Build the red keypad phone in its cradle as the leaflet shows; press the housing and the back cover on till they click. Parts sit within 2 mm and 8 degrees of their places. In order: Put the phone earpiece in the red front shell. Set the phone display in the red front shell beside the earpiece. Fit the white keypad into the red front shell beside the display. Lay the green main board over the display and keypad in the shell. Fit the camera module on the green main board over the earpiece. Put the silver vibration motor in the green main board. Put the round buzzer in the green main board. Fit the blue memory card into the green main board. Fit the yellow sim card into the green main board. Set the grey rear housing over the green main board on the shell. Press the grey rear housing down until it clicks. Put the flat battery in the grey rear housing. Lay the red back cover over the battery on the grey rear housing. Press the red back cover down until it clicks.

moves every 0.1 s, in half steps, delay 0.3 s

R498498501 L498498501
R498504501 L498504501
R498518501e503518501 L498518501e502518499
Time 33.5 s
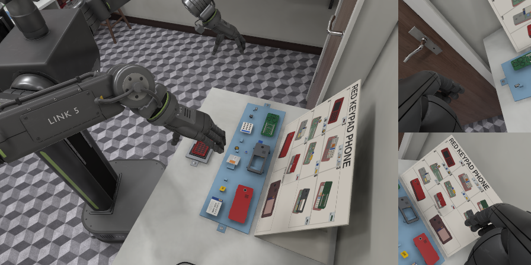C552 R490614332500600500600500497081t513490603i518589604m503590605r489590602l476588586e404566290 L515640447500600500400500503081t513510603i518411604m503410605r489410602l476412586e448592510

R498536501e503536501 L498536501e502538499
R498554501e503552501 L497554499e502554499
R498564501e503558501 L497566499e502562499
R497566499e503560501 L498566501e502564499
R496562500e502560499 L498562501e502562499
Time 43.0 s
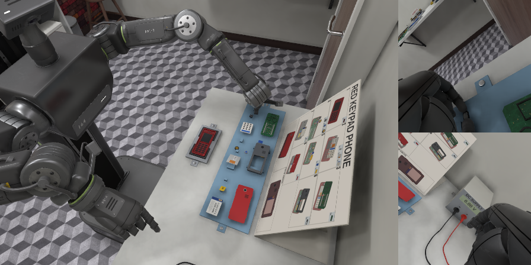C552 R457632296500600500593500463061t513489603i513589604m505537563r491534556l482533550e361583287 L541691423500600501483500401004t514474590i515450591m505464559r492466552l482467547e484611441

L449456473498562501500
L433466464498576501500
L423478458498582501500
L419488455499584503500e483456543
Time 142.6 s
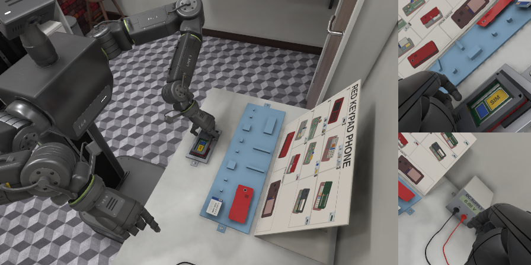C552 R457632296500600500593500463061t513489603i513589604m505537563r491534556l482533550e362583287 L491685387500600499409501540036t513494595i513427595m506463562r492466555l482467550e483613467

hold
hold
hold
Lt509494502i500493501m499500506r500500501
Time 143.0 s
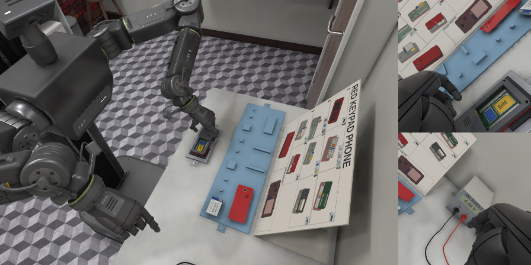C552 R457632296500600500593500463061t513489603i513589604m505537563r491534556l482533550e362583287 L491680388501600500409501541036t513494595i513427595m506463562r492466555l482467550e482611468

Lt532478501i502479502m498492527r500500514l500501505
Lt544459491i505466496m497455542r497478541l497495524
Lt536444477i506466489m498419523r494434538l489467536
Lt508441468i507478488m500420494r494418512l482437519
Lt489457473i505489491r497437485l487439497
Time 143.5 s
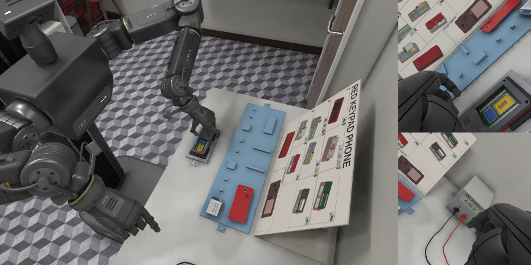C552 R457632296500600500593500463061t513489603i513589604m505537563r491534556l482533550e362583287 L491680388501600500409501541033t535482598i514412597m504460582r492467565l483468554e482611468

Lt484478486m501489492r500480490l495467488
Lt492496499i499505506m500506504r500497497l499493495
Lt496511508i493532521m500539517r501517510l500505504
Lt491524512i492559523m500574500r503558508l506531512
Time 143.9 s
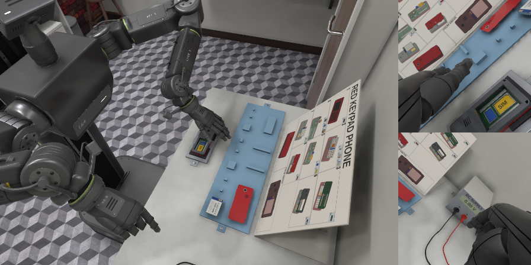C552 R457632296500600500593500463061t513489603i513589604m505537563r491534556l482533550e362583287 L491680388500600500409501541026t554417564i521383584m503374589r485384588l466405579e482611468

Lt481533507i496565512m501573472r505577479l514558496
Lt474535497i499543501m502545460r505557458l514555471
Lt480525494r502522462l504531466
Li500505499m501503491r501503483l504507479
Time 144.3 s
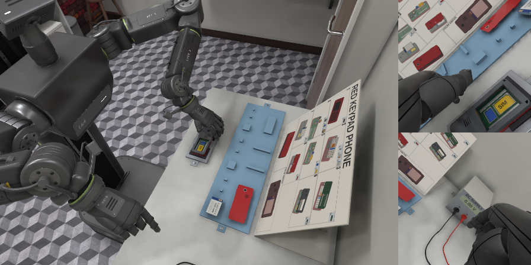C552 R457632296500600500593500463061t513489603i513589604m505537563r491534556l482533550e362583287 L491680388500600500409501541000t542431574i514426608m503437600r488427600l470423587e482611468

Lt495505498i501504499m501500495r500500495l503500494
Ll501500496
L498506501t498502499r500500499
L498512501t499501499
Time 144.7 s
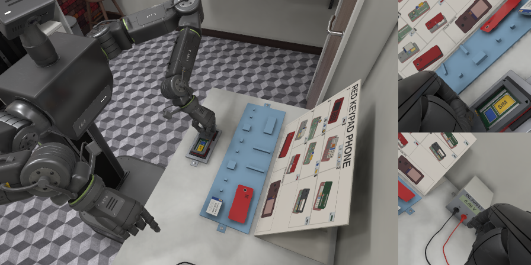C552 R457632296500600500593500463061t513489603i513589604m505537563r491534556l482533550e362583287 L491680388501600500409501541000t520461568i514456606m505464565r491466557l480468554e482611468

L499520503500502500500t499501500e502506492
L499524503i500501500
L499524503
L496526502501500502500
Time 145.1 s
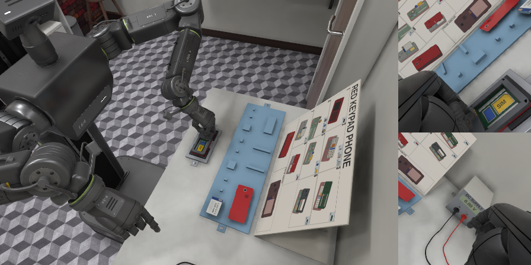C552 R457632296500600500593500463061t513489603i513589604m505537563r491534556l482533550e362583287 L491682388500600500409501541000t518463567i515459605m506463562r491466556l481468551e482611468

L496532502
L496534502
L496534505i499498501
hold
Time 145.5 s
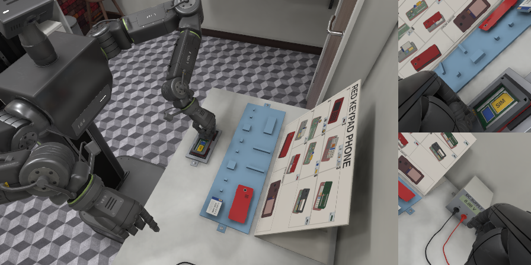C552 R457632296500600500593500463061t513489603i513589604m505537563r491534556l482533550e362583287 L492683387501600499409502541000t518463568i515461604m506463562r491466556l481468551e483612468

L493524504i499496501
L493512504i499497501
L495496503
L495482503
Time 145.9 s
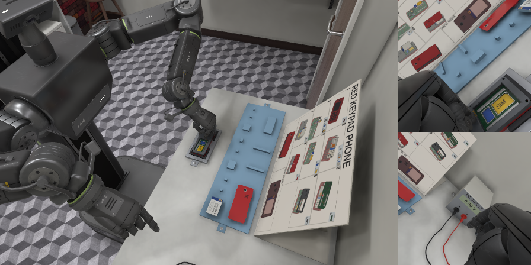C552 R457632296500600500593500463061t513489603i513589604m505537563r491534556l482533550e362583287 L492683387501600499409502541000t518463568i515463604m506463562r491466556l481468551e483612468

L495480503i499496501
hold
Li500498501
hold
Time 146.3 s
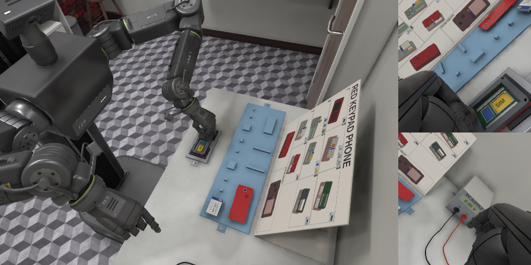C552 R457632296500600500593500463061t513489603i513589604m505537563r491534556l482533550e362583287 L492682388500600500409500541000t518463568i515461604m506463562r491466556l481468551e483612468

L501498502i500499500
hold
Lt500500502i500498501
Lt499501514i498486503
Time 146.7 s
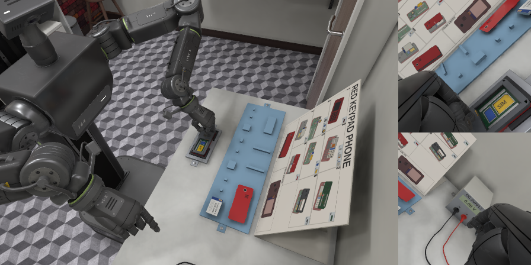C552 R457632296500600500593500463061t513489603i513589604m505537563r491534556l482533550e361583287 L491680388500600500409500541000t518463568i515459605m506463562r491466556l481468551e482611468

Lt497516531i498469503
Lt496535533i499460499l501500500
Lt496544520i500467496
Lt498531505i500481496
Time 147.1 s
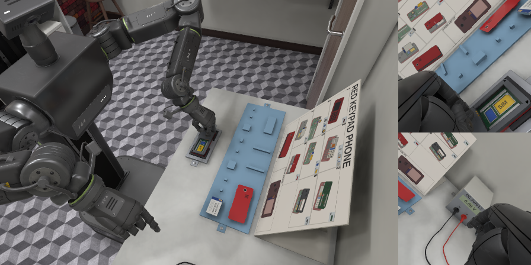C552 R457632296500600500593500463061t513489603i513589604m505537563r491534556l482533550e362583287 L491680388500600500409500541000t517463577i514451607m506463562r491466556l481468551e482610468

Lt499516498
hold
hold
L499496482t500493500i500505501
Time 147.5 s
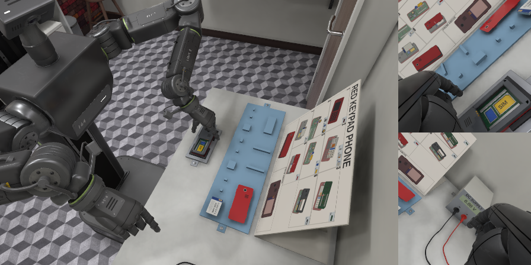C552 R457632296500600500593500463061t513489603i513589604m505537563r491534556l482533550e362583287 L492680388500600500409500541057t513507604i513412604m506463562r491466556l482468551e482610468

L502496458500498500500t500489497i500510499e509490454
L505496425t500488492i500512494
L508498400t500488487i500512487
L510500383t500489490i500511489
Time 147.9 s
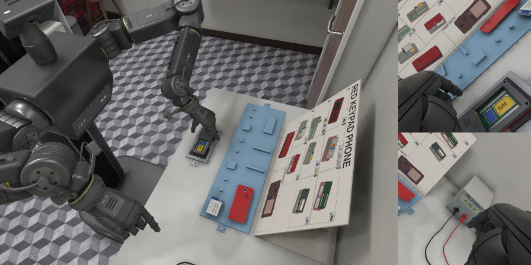C552 R457632296500600500593500463061t513489603i513589604m505537563r491534556l482533550e362583287 L492680386500600500409500541054t513505604i513415605m506463562r492466556l482468551e482610468

L510502374t500498499i500501500l500499499e504510377
L510502372t500496499i500503500m500500498r500500498e496512375
L509502370t500498498i500502497m499500500r500499500e488516372
L509504370t500499497i500502496m500500501r500500501e482524378
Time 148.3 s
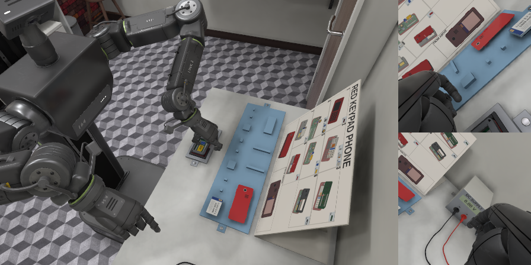C552 R457632296500600500593500463061t513489603i513589604m505537563r491534556l482533550e362583287 L493680371500600501409499541030t513490592i513431593m506463562r492466556l482468550e484610453

L509506370t500499498i500501498r500500501e475528382
L510508372497498499500e466532378
L510512376t500499500
L508518393e460548401
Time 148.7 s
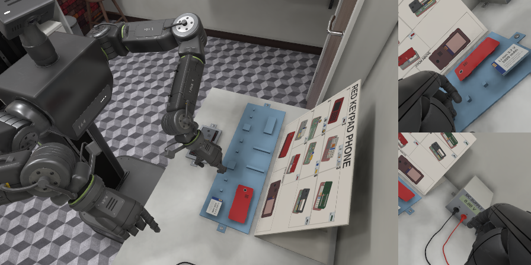C552 R457632296500600500593500463061t513489603i513589604m505537563r491534556l482533550e361583287 L495681350499600501409499540028t513488591i513433592m505463562r492466556l482467550e483612433

L505524416e465558423
L502520449e478550455
Le488530477
L501504493
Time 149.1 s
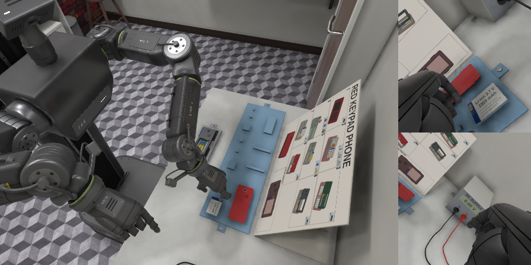C552 R457632296500600500593500463061t513489603i513589604m505537563r491534556l482533550e361583287 L497683330499600501408499540027t513487591i513433591m506463563r492466556l482467550e478617415

hold
L499500503499500498500
L499500503
hold
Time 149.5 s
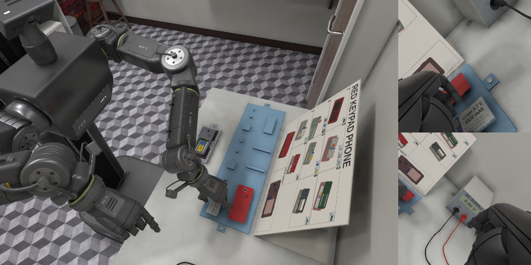C552 R457632296500600500593500463061t513489603i513589604m505537563r491534556l482533550e362583287 L497685325500600500408500540027t513487591i513433591m506463563r492466556l482467550e475623409

hold
L499504503
L499510503e499520498
L499514503e500528500
L499514503e500530500
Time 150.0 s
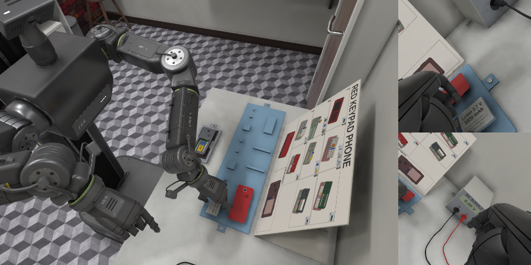C552 R457632296500600500593500463061t513489603i513589604m505537563r491534556l482533550e362583287 L497685325500600500408500540027t513487591i513433591m506463563r492466556l482467550e475623409

L499510503
hold
hold
hold
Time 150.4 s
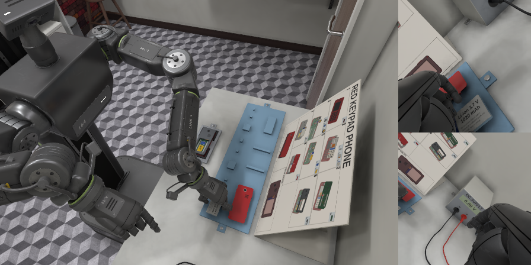C552 R457632296500600500593500463061t513489603i513589604m505537563r491534556l482533550e361583287 L498688325500600500408500540027t513487591i513433591m506463563r492466556l482467550e475626410

hold
Lt501495500i501505500
hold
Li501505500
Li500505500
Li500505500
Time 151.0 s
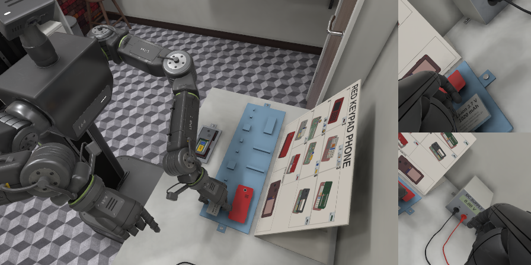C552 R457632296500600500593500463061t513489603i513589604m505537563r491534556l482533550e361583287 L498688325500600500408500540025t513486591i513435591m506463563r492466556l482467550e475628410

Lt499503500i500501500
Lt499500499i500501499m500500498r500500498l501500499
Lt500499499m500500497l501500498
Lt500497499i500503499r500500497
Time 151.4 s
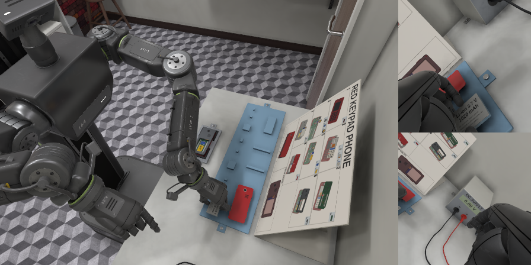C552 R457632296500600500593500463061t513489603i513589604m505537563r491534556l482533550e361583287 L498688325500600500408500540019t514483591i514440592m506463563r492466556l482467550e475628410

Lm500500497l500500498
Lr500500498
Lt500499500m500500498r500499498
hold
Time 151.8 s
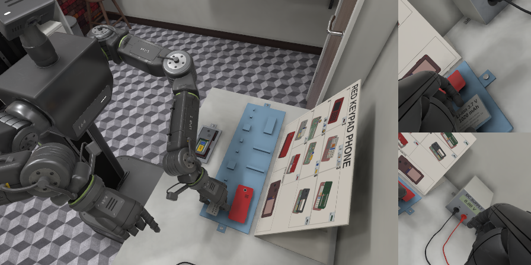C552 R457632296500600500593500463061t513489603i513589604m505537563r491534556l482533550e361583287 L497688325500600500408500540019t513483590i514441591m506463560r492466553l482467548e475628410

hold
L498484505
L497472511e507498512
L493464538498500501500e522486540
L488468570496500502500
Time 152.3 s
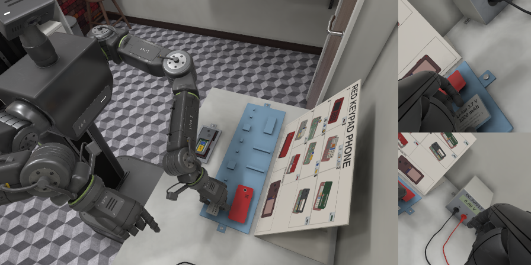C552 R457632296500600500593500463061t513489603i513589604m505537563r491534556l482533550e362583287 L497688325500600500408500540018t514483591i514441591m506463558r492465551l482467547e475627410

L484476602495500503500e546474598
Re503498501 L481486621493500504500e544468615
L478492632493500504500e536456621
L477496638493500504500e527454626
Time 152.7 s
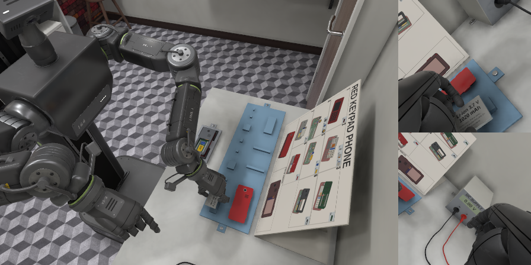C552 R457632296500600500593500463061t513489603i513589604m505537563r491534556l482533550e362583287 L496683332500600499408500540018t514483591i514441591m506463558r492465551l482467547e478626415

L476498640496500505500
L477500638496500505500
L478502632496500505500
L480504622496500505500
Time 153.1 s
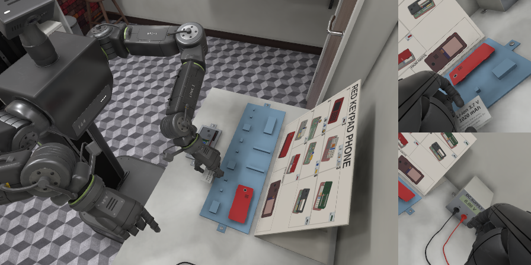C552 R457632296500600500593500463061t513489603i513589604m505537563r491534556l482533550e361583287 L493682352499600494408501540018t514483591i514441591m506463558r492465551l482467547e484620434

L483506603496500505500e491504605
L485508578e490504578
L491508550e492500548
L494504526
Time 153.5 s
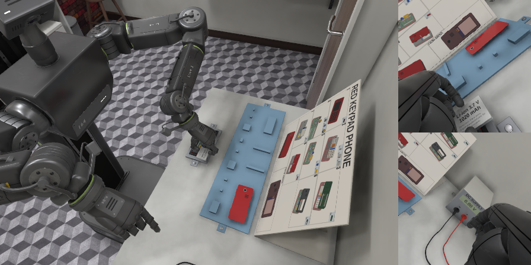C552 R457632296500600500593500463061t513489603i513589604m505537563r491534556l482533550e361583287 L490682370497600492408501540018t514483591i514441591m506463558r492465551l482467547e485618455

hold
hold
hold
L499506503
